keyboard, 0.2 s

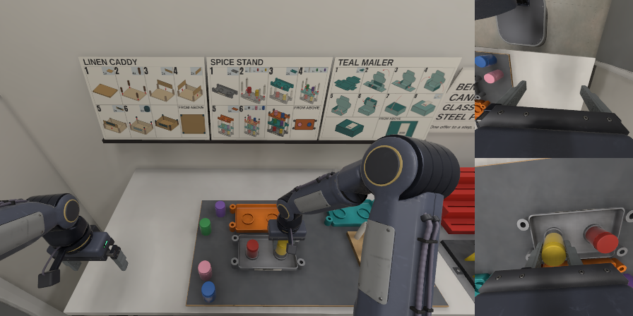R 153 715 369, 0 100 0, -100 0 0, 41. L -347 570 242, 0 100 0, -100 0 0, 110. Base. Head 0 41. Camera 787, 0 66 75, 100 0 0

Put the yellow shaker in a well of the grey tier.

R> d1 f5 x10
